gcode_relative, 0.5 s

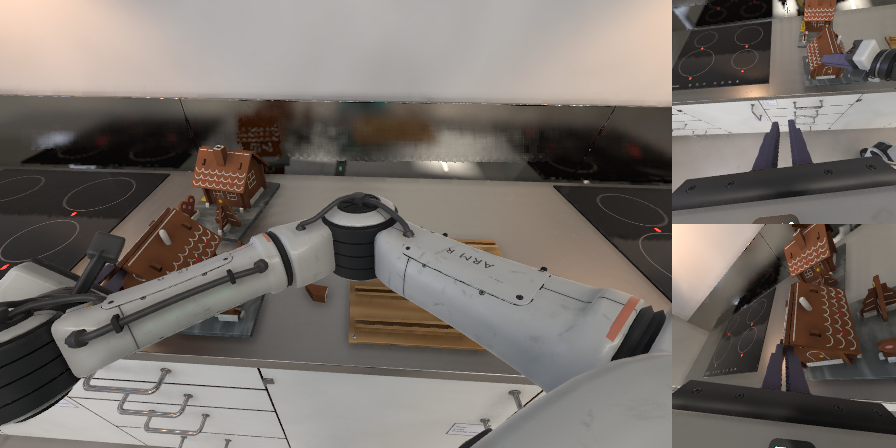R 558 138 125, 87 6 -50, -36 -61 -71, 7. L 393 411 246, 56 -26 -79, -43 -90 -1, 17. Base. Head -28 39. Camera 145 -40 462, 68 -36 -64, -47 -88 0

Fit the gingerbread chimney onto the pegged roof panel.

T1 G91 G1 X-7.1 Y-0.9 Z4.8 A0.0 B0.0 C0.0 S16.6
